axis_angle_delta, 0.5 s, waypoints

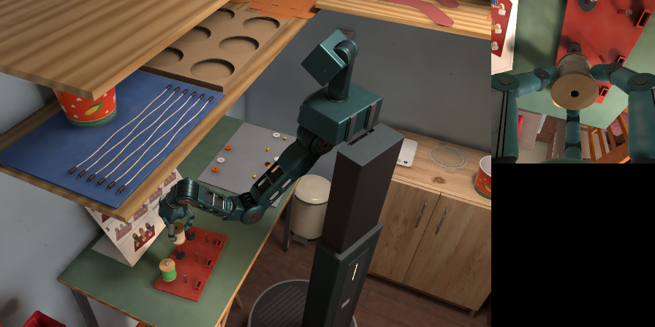R 289 442 1040, 0 0 -100, -97 -25 0, 47, tips 0 -29 152, 28 16 152, -28 16 152. Base. Camera -610 916 2223, 56 -50 -66, -66 -75 1

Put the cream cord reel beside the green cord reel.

position: 0.0 0.1 -1.5; gripper: 3.2; thumb: 0.0 1.6 -0.6; index: -1.9 -1.2 -0.8; middle: 2.0 -1.2 -0.9
base: 0.0 0.0 0.0
